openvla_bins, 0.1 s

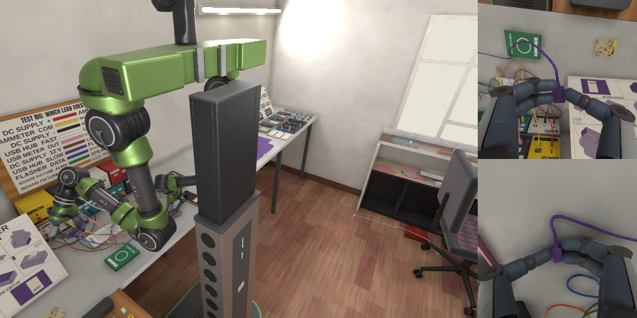R -345 288 1401, -7 87 49, -56 37 -74, 12, tips 0 -16 124, 12 14 128, -12 13 129. L -610 285 947, -2 86 51, -55 41 -72, 10, tips 0 17 128, 12 -9 130, -12 -11 131. Base. Camera 1757, 2 -86 -50

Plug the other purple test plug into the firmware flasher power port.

128 127 128 128 128 128 43 128 128 128 128 128 128 128 128 128 128 128 128 128 128 128 0 128 128 128 128 128 128 128 128 128 128 128 128
